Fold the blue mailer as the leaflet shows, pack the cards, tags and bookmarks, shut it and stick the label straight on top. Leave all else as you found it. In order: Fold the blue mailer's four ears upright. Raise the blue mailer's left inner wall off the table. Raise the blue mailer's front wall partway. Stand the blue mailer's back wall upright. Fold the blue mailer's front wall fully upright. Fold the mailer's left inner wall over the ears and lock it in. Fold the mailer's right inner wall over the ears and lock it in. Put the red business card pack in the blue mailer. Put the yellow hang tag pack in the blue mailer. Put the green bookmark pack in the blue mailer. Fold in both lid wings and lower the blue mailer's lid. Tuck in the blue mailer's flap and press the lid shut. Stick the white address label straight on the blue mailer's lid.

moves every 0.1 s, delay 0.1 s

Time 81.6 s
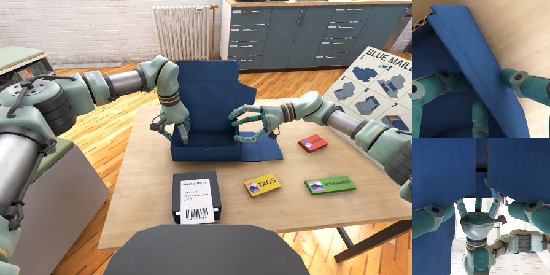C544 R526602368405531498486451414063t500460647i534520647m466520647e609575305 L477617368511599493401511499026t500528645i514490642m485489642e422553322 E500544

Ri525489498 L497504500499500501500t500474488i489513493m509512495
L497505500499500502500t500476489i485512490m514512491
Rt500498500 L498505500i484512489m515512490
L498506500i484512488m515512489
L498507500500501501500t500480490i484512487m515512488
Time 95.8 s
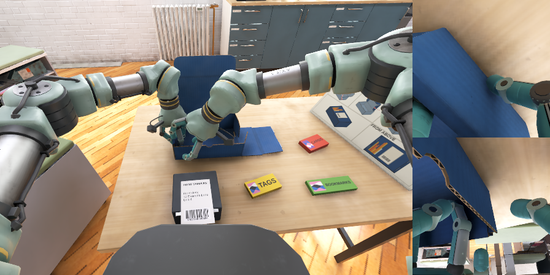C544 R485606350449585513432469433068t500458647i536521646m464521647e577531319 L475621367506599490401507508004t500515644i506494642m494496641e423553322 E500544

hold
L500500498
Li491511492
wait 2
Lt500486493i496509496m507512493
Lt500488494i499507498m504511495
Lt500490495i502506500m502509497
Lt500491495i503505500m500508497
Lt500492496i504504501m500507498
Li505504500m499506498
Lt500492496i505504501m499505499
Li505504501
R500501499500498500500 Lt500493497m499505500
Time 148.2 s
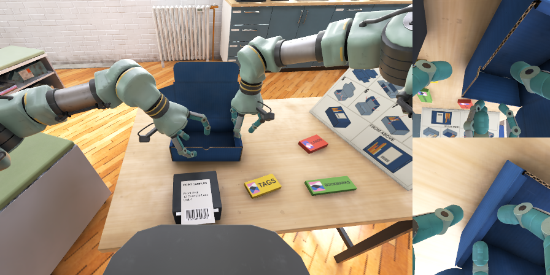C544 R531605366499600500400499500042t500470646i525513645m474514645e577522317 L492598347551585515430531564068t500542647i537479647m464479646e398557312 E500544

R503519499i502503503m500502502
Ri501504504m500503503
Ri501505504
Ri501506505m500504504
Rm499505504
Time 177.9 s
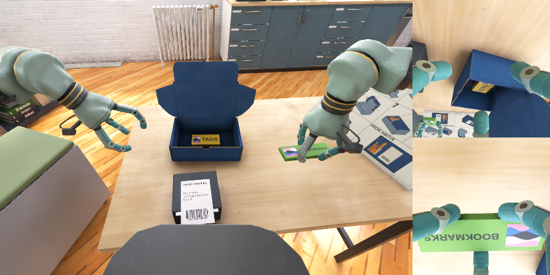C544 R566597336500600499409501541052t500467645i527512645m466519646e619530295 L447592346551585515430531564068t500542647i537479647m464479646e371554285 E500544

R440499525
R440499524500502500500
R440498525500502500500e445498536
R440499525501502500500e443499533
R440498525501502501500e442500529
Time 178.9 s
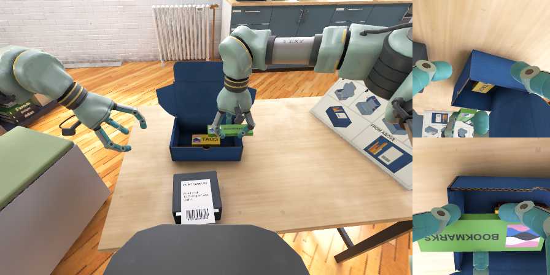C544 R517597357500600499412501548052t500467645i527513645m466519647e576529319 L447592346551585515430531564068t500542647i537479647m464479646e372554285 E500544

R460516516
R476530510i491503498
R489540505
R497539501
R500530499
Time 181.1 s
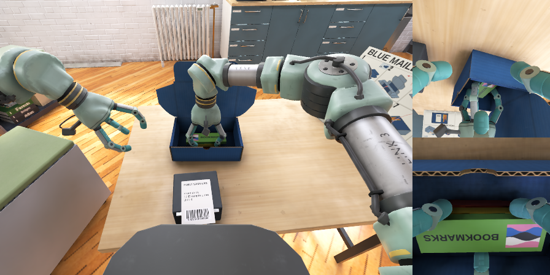C544 R501615364500600500413500549071t500457647i537521647m462522647e558542324 L447592346551585515430531564068t500542647i537479647m464479646e372554285 E500544

hold
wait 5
R502499498
hold
hold
hold
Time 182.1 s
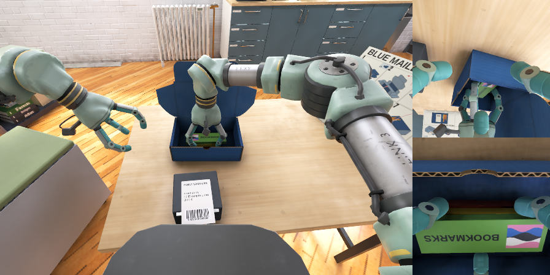C544 R501615364500600500413500549076t500454647i540523646m460523647e558542324 L447592346551585515430531564068t500542647i537479647m464479646e372554285 E500544

R501480499 L502494505504506501500t500503500i502498500m497498501
R501464499500499501500t500501500i499500500m501500500 L504489512508513502500
R501457499501493502500t500505499i494497499m506497499 L505484518512518503500m498499500
R502465498502485503500t500501500i499500500m501500500 L506484519512519503500
R505472498502479504500 L505483519513519503500
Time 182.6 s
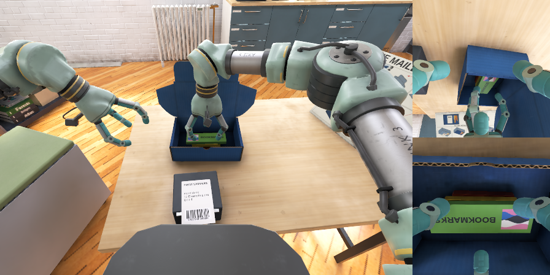C544 R501605364499600500411499546071t500457646i538522646m463522646e559537323 L448588350551585515440523576073t500545647i538478647m462478647e374553288 E500544

R509475498502477504500 L506484519512519503500
R513478498503477504500 L505484519513519503500
R515482497504477504500 L505484519512519503500e514488515
R516486496505477503500 L505484519512519503500
R516488496506477502500 L505483519512519503500
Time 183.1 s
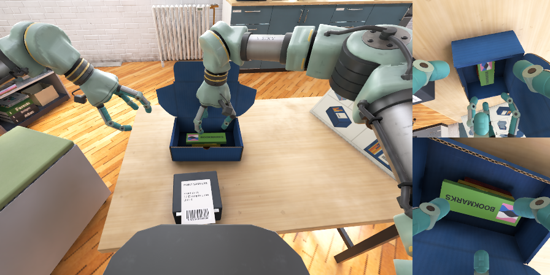C544 R505595363493600503401492513074t500456647i539523646m461523647e566531321 L450582359552584516464505593073t500545647i539477647m462478647e379549294 E500544

R517489497506477502500 L506483518513519503500
R518489497506477502500 L505483518513519503500
R520488497506477503500 L506484519513519503500
R521488496506477503500 L505484519512519503500
R522488496506477503500 L506484519512519503500
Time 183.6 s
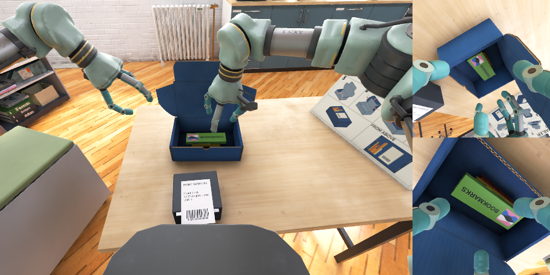C544 R512591363487599509403489478074t500456647i539523646m461523647e577528319 L452575368553583516492486599073t500545647i539477647m462478647e384544299 E500544

R522489496506477502500 L505484519512519503500
R522489497506477502500 L505484518513519503500
R522488497507477502500 L505484518513519503500
R522488497507477502500 L506484517513519503500
R522488496506477502500 L506485517512519503500
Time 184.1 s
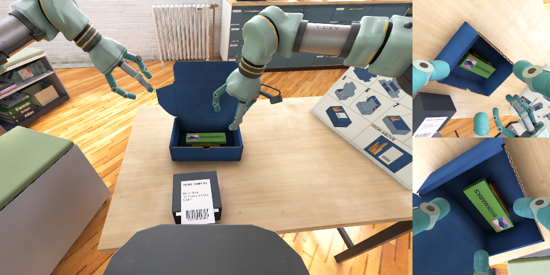C544 R521586362480597512417490445074t500456647i539523646m461523647e589527314 L453569376554583516520469593073t500545647i539477647m462478647e392540305 E500544

R522489496506477502500 L507486516512519503500
R522489497506477503500 L508487515512519503500
R522489497506477503500 L511486515512518503500
R521488498506478502500 L517485516511516502500
R520488499506477502500 L529485516510514502500
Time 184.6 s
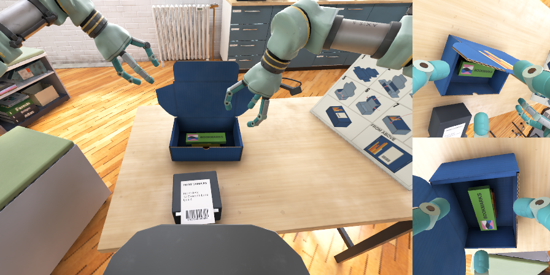C544 R530582361471595513443494418074t500456647i539523646m461523647e602528308 L457563385555582515548455575073t500545647i539477647m462478647e403534311 E500544

R519488501506477502500 L538486513508512502500
R518489502506477502500 L532490508
R517489504507477502500 L518494503503503501500
R514488505508478502500
R512487507509478502500
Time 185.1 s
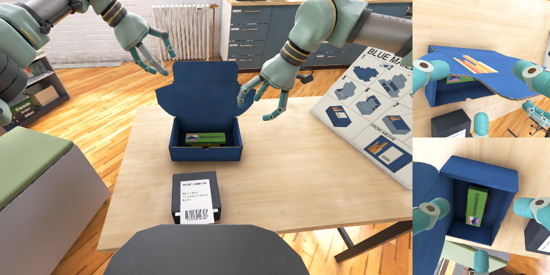C544 R537578362465593511471500404074t500456647i539523646m461523647e606529305 L468559389554583515557451566073t500545647i539477647m462478647e413531315 E500544

R511487509510479502500
R510488512511479501500
R509488514512479501500
R508488515512479501500
R506488517512479501500 L500499498
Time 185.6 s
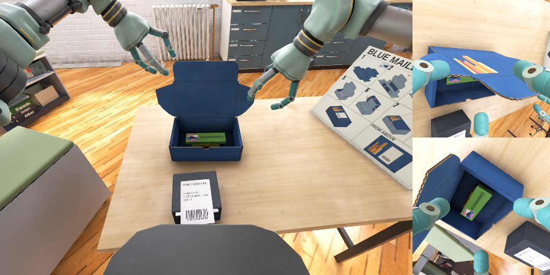C544 R542573367459590513502515401074t500456647i539523646m461523647e608529304 L468559389555582515556450566073t500545647i539477647m462478647e413532315 E500544

R505488518513480501500
R504487519513480501500
R504487519513479502500
R503488519512479502500
R503489518512479501500
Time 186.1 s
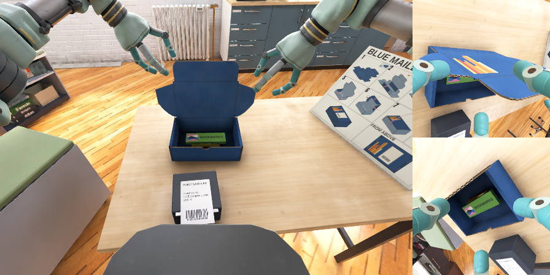C544 R544568376452587515531533411074t500456647i539523646m461523647e606530306 L468559389555582515556450566073t500545647i539477647m462478647e413532315 E500544

R501489516512480501500
R499489515512480501500
R496489515511483501500
R490488516509486501500
R476487516
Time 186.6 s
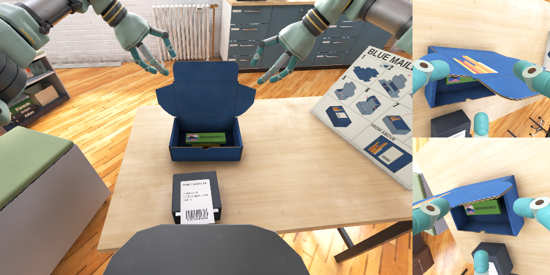C544 R543563384446583515553547430074t500456647i539523646m461523647e600530309 L468559389555582515556450566073t500545647i539477647m462478647e413532315 E500544

R465487514
R469490509501499500500
R482494503
hold
hold
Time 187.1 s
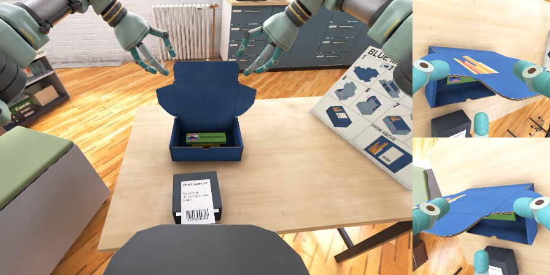C545 R533559388445582515557550434074t500455647i539523646m461523647e588528314 L468559389555582515556450566073t500545647i539477647m462478647e413532315 E500544

hold
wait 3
R499499498
L500499497
hold
hold
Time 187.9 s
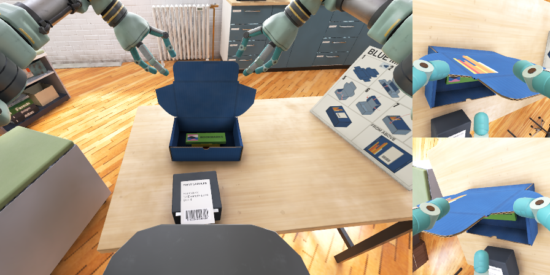C544 R533559389445582515557550434074t500455647i539523646m461523647e588528315 L468559388555582515556450566073t500545647i539477647m462478647e413532315 E500544

hold
R495514499500501499500 L505514499500499501500
R490530499499503498500 L510530500499497501500
R486542500499504498500 L513542500499496502500
R486542501498506498500t500501500i499500500m501499500 L513542501498494502500t500499500i499501500m501501500
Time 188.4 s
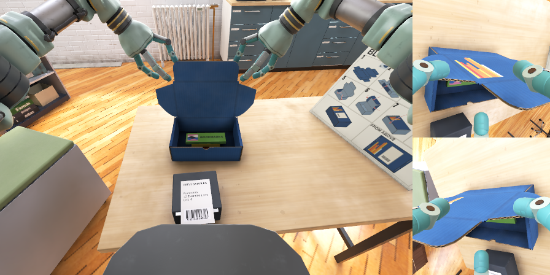C544 R531566389447583515556548433074t500455647i539523646m461523647e589530315 L470566389553583516555451567073t500545647i539477647m462478647e412534316 E500544

R490530501497509497500i499499500 L509529500497491503500m501500500
R496516500494512496500i500500501 L505515500494488504500
R499504500493515495500t500505499i494497499m506497499 L502504500493485505500t500495499i494503499m506503499
R501501500492516495500t500502500i497498500m502499500 L500502500492484505500t500499500i499500500m500501500
R501501500492516495500t500505499i494496499m506497499 L499501501492484505500t500495499i494503499m505503499
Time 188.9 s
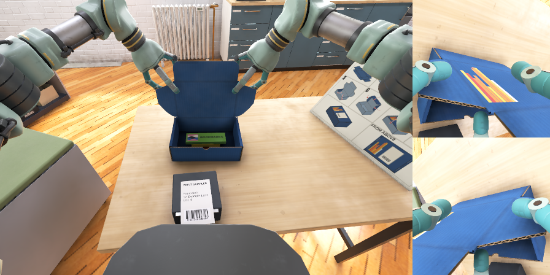C545 R528576390454587517547540422067t500459646i536521646m464521646e588534317 L472576389546587518546459579066t500542646i535479646m465479646e413539317 E500544

R501502501491516496500t500500501i500500501m501500500 L499501501491484505500t500499500i500501500m500501500
R501501501491516496500m499500500 L499501501491484505500t500496499i495503499m505503499
R501501501492516496500m498501501 L499501500491484504500t500500501i500500501m500500501
R502500497493517496500 L499501498493483503500i501499501m499499501
R502500494494517498500t500501499i499499499m501500500 L498500495495483502500t500500501i502499501m499499501
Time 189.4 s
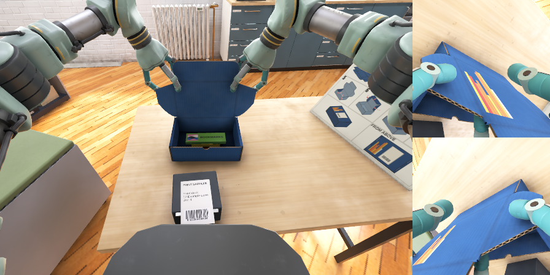C545 R529577391463592516529527408066t500459647i535520647m465520647e582531318 L471577390536592516528473592061t500539646i533481646m467481646e419536318 E500544

R502500492495518499500t500505499i494496499m506496499 L498500493496482501500
R503500492496518500500t500509498i488494497m511493497 L497500492496482500500i499500500
R503500492496518500500t500512498i484492496m515491496 L497501492496482500500
R502500493496518500500t500499500i500502500m500499500 L497501492496482500500t500498499i497500499m501502499
R501500493497519500500t500495501i506506502m495501501 L499501492497482500500t500498500i498499500m502502500
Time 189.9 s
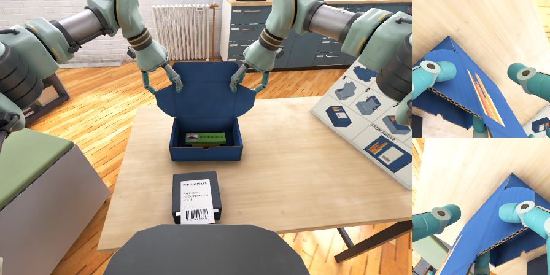C544 R530578388469593518504520402044t500469645i525512644m473517645e584530317 L470578388531593518503480598062t500539647i534482647m466480647e417535317 E500544

R501500492499519501500t500495502i507508503m494501502 L499500492498481499500t500499500i498499500m500501500
R500500491500518501500t500499501i505507502e509496495 L500500492500481499500t500496499i494501499m506505499
R500500491501518502500t500502500i500503501m499498501 L500500492500481498500t500491498i487505497m512509497
R500500492500518502500t500504499i494498499m505496499 L501501492500482498500t500486496i482508494m518513494
R499500492500518502500t500508498i487494497m511493497 L501500493500482498500t500489497m515511495
